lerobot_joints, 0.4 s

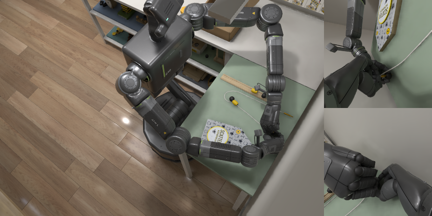R joints 60 6 -44 51 88 -57 2, 600 79 23, -39 68 -62, 87 50 -1, 11, tips 14 28 124, 15 63 126, 7 45 63, -10 43 56, -22 42 51. L joints 92 39 -102 92 87 -26 -53, 600 78 52, 61 -3 -79, 6 100 0, 0, tips 18 -39 107, 19 -52 108, 7 -45 63, -10 -43 56, -22 -42 51. Torso joints 232. Base. Camera 674 -471 1283, -40 23 -89, 73 66 -16
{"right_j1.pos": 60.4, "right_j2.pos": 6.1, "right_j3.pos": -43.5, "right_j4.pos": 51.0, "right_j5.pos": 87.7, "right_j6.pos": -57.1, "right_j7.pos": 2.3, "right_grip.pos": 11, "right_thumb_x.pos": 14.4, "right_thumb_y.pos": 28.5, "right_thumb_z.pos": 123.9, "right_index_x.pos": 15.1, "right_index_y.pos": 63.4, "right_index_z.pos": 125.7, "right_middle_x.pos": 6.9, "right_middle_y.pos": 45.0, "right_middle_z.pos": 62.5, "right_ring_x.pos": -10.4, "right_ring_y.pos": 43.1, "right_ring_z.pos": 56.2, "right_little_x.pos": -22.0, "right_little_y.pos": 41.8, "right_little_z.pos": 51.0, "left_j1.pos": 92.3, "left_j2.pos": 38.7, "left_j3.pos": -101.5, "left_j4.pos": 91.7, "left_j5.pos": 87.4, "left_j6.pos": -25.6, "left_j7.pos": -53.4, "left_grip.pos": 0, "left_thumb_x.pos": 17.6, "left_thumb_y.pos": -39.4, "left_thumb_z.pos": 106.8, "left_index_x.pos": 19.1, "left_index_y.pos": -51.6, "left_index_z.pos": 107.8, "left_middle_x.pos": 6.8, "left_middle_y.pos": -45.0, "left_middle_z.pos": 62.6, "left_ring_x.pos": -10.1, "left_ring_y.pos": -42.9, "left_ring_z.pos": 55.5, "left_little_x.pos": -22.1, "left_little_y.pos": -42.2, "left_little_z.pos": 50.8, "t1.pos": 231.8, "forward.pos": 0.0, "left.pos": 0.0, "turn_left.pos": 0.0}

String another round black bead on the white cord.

{"right_j1.pos": 60.4, "right_j2.pos": 6.1, "right_j3.pos": -43.5, "right_j4.pos": 51.0, "right_j5.pos": 87.7, "right_j6.pos": -57.1, "right_j7.pos": 2.3, "right_grip.pos": 0, "right_thumb_x.pos": 15.0, "right_thumb_y.pos": 37.4, "right_thumb_z.pos": 121.6, "right_index_x.pos": 16.2, "right_index_y.pos": 54.2, "right_index_z.pos": 123.3, "right_middle_x.pos": 6.8, "right_middle_y.pos": 45.2, "right_middle_z.pos": 63.2, "right_ring_x.pos": -10.5, "right_ring_y.pos": 43.4, "right_ring_z.pos": 56.0, "right_little_x.pos": -21.4, "right_little_y.pos": 41.3, "right_little_z.pos": 51.0, "left_j1.pos": 92.3, "left_j2.pos": 38.7, "left_j3.pos": -101.5, "left_j4.pos": 91.7, "left_j5.pos": 87.5, "left_j6.pos": -25.6, "left_j7.pos": -53.5, "left_grip.pos": 7, "left_thumb_x.pos": 17.6, "left_thumb_y.pos": -31.9, "left_thumb_z.pos": 106.5, "left_index_x.pos": 18.1, "left_index_y.pos": -61.8, "left_index_z.pos": 107.5, "left_middle_x.pos": 5.8, "left_middle_y.pos": -43.8, "left_middle_z.pos": 71.2, "left_ring_x.pos": -10.1, "left_ring_y.pos": -40.8, "left_ring_z.pos": 63.1, "left_little_x.pos": -21.6, "left_little_y.pos": -40.4, "left_little_z.pos": 56.3, "t1.pos": 231.8, "forward.pos": 0.0, "left.pos": -0.1, "turn_left.pos": 0.0}
